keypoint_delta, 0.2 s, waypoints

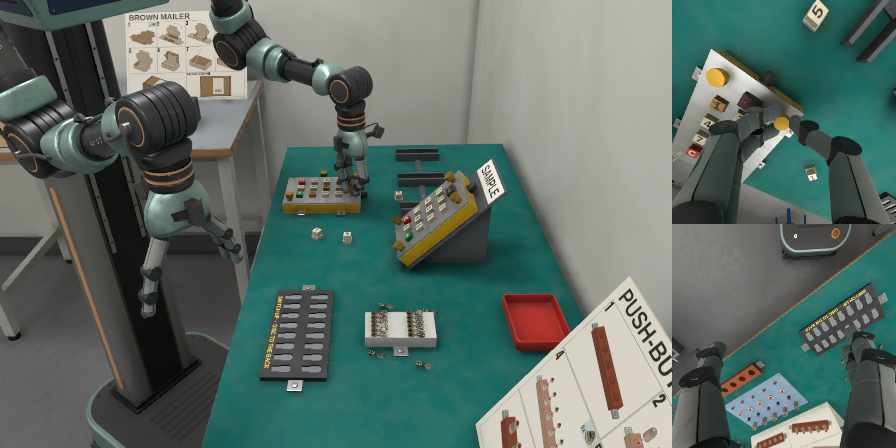R -219 477 628, 0 100 0, 61 0 80, 126, tips 0 -75 146, 12 74 147, -12 74 147. L 13 623 1133, 0 100 0, 51 0 -86, 8, tips 0 13 145, 12 -11 146, -12 -12 147. Base. Camera 679, -2 54 84, 100 4 0

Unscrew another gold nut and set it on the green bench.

R500500500500500500500500500 L500500500497500507502500493t500493497i500505498m500507497 B500500500
